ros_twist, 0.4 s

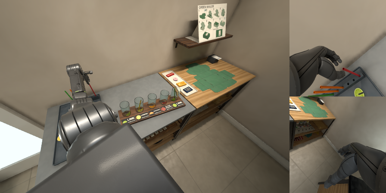R 387 -389 1310, 0 0 -100, 100 0 0, 81, tips 13 -10 103, 18 89 104, 3 90 105, -11 90 102, -24 88 86. L 144 834 1073, 0 0 -100, -24 -97 0, 23, tips 13 -22 105, 20 -57 106, 5 -57 105, -9 -34 56, -18 -33 49. Base. Head 50 48. Camera 102 61 1586, 43 51 -74, 76 -64 0

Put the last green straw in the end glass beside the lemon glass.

right_twist: {linear: {x: 0.000, y: 0.000, z: 0.000}, angular: {x: 0.00, y: 0.00, z: 0.00}}
right_gripper: {position: 0.081}
right_thumb: {thumb_x: 0.000, thumb_y: 0.000, thumb_z: 0.000}
right_index: {index_x: 0.000, index_y: 0.000, index_z: 0.000}
right_middle: {middle_x: 0.000, middle_y: 0.000, middle_z: 0.000}
right_ring: {ring_x: 0.000, ring_y: 0.000, ring_z: 0.000}
right_little: {little_x: 0.000, little_y: 0.000, little_z: 0.000}
left_twist: {linear: {x: -0.001, y: 0.002, z: -0.064}, angular: {x: 0.02, y: -0.01, z: 0.00}}
left_gripper: {position: 0.006}
left_thumb: {thumb_x: 0.000, thumb_y: -0.015, thumb_z: 0.000}
left_index: {index_x: 0.000, index_y: 0.020, index_z: 0.000}
left_middle: {middle_x: 0.000, middle_y: 0.015, middle_z: 0.000}
left_ring: {ring_x: 0.000, ring_y: 0.000, ring_z: 0.000}
left_little: {little_x: 0.000, little_y: 0.000, little_z: 0.000}
cmd_vel: {linear: {x: 0.000, y: 0.000}, angular: {z: 0.000}}
head: {pan: 0.00, tilt: 0.00}
